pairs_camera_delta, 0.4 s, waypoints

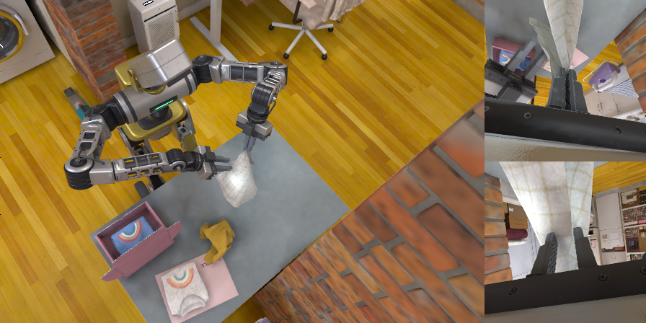R -55 10 1360, 79 7 62, -27 -85 45, 24. L 20 -46 1282, -21 75 62, 82 48 -31, 3. Base. Camera 1546, 8 -42 -90

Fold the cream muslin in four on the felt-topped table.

R: position x=-43 y=+8 z=+10 rotation rx=+2.5 ry=+9.1 rz=-0.8 | L: position x=-5 y=-5 z=-13 rotation rx=+0.4 ry=+0.3 rz=-4.4 grip=+3 | base forward=+0 left=+0 turn_left=+0.0
